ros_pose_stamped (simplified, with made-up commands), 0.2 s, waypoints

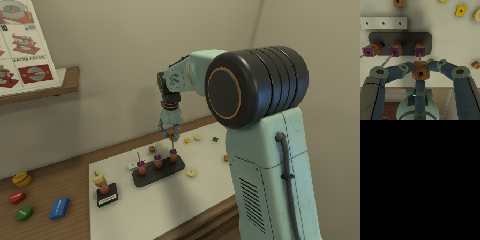R 509 -14 224, 0 0 -100, -50 -87 0, 29, tips 0 -21 146, 21 12 147, -19 11 146. Base. Camera 47 172 695, 71 -35 -61, -44 -90 0
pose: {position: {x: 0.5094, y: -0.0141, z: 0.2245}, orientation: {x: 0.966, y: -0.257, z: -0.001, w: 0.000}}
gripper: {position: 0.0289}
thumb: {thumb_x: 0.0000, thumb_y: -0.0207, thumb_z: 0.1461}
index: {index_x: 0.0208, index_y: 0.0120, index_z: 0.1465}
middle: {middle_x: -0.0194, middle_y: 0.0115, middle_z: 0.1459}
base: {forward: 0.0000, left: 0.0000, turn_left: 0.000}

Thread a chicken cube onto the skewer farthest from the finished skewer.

pose: {position: {x: 0.5094, y: -0.0141, z: 0.2015}, orientation: {x: 0.966, y: -0.257, z: 0.000, w: 0.000}}
gripper: {position: 0.0143}
thumb: {thumb_x: 0.0000, thumb_y: -0.0125, thumb_z: 0.1426}
index: {index_x: 0.0103, index_y: 0.0044, index_z: 0.1422}
middle: {middle_x: -0.0104, middle_y: 0.0057, middle_z: 0.1414}
base: {forward: -0.0002, left: 0.0000, turn_left: 0.000}
